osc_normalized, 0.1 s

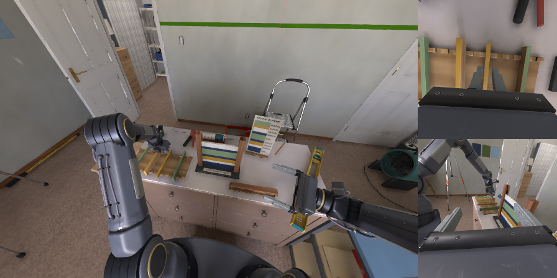R 338 -142 311, 29 95 -7, 94 -28 18, 110. L 574 407 83, 32 0 -95, 0 -100 0, 19. Base. Camera 53 17 739, 72 15 -68, 20 -98 0

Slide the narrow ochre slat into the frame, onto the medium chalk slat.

[0.000, 0.000, 0.000, 0.000, 0.000, 0.000, -1.00, 0.019, 0.004, -0.056, 0.000, 0.000, 0.000, 0.65, 0.000, 0.000, 0.000]
